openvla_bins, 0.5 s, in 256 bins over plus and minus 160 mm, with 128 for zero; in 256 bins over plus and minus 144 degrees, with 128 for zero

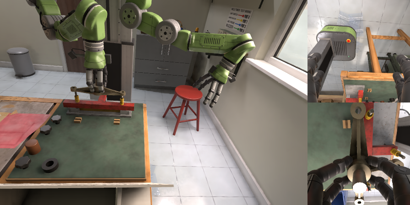R -218 -60 632, -11 82 56, -7 -57 82, 22, tips 19 -18 145, 18 20 146, -18 18 146, -18 -18 146. L 230 -38 754, -48 75 45, 11 56 -82, 126, tips 18 74 147, 18 -74 147, -18 -74 147, -18 74 147. Base. Camera 487, 12 -83 -55

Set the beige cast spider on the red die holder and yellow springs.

121 121 147 128 128 128 15 128 128 128 128 127 128 128 128 128 128 128 128 128 128 128 128 128 128 255 128 128 128 128 128 128 128 128 128 128 128 128 128 128 128
